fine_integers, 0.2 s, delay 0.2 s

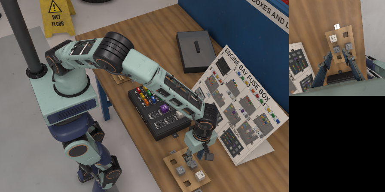R 341 -468 95, -1 2 -100, -100 -1 1, 42. Base. Camera -72 -873 1156, 28 56 -78, 89 -45 -1
34106,-46827,9468,-22251,22039,286,4197,0,0,0

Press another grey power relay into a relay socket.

34150,-46961,8768,-22275,22068,170,4197,-7,-13,0
